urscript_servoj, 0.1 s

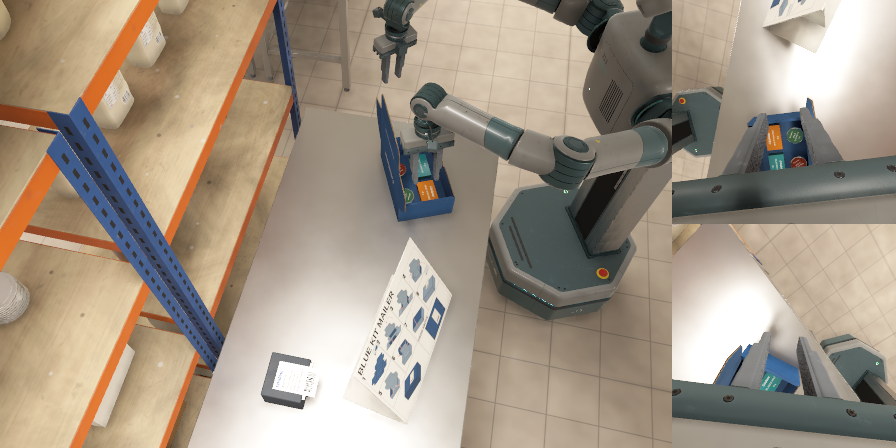R joints 101 38 -91 82 -84 96 -67, 701 -269 237, 4 -1 -100, -94 -35 -4, 38. L joints 114 21 -105 69 -72 98 -45, 710 184 310, -2 13 -99, 100 1 -2, 46. Torso joints 688. Base. Camera 1044 1074 1626, -5 -51 -86, -98 17 -5
servoj([1.7679, 0.6574, -1.5899, 1.4229, -1.4748, 1.6672, -1.1609]) # right
rq_move(179) # right
servoj([1.9865, 0.3718, -1.8361, 1.1985, -1.2606, 1.7184, -0.7837]) # left
rq_move(163) # left
set_torso([0.688])
set_base([0.000, 0.000, 0.0000])

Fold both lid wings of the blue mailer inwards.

servoj([1.7428, 0.5688, -1.5994, 1.2642, -1.4714, 1.6647, -1.0479]) # right
rq_move(169) # right
servoj([1.9107, 0.3849, -1.8278, 1.0155, -1.2851, 1.6814, -0.9550]) # left
set_base([0.000, 0.000, -0.0002])
